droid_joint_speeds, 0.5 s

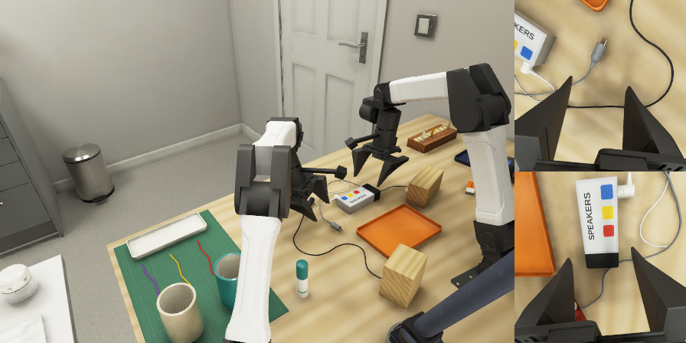R joints -1 27 84 73 79 73, 420 -235 75, -7 19 -98, 97 26 -2, 75. L joints 37 50 51 77 72 65, 379 -50 65, -15 -27 -95, -48 86 -17, 68. Camera -211 353 644, 78 -31 -54, -41 -91 -8

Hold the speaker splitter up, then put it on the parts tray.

[-0.08, 0.02, -0.01, 0.03, 0.02, 0.16, 0.00, 0.14, 0.13, -0.18, 0.10, 0.08, -0.07, 0.09]
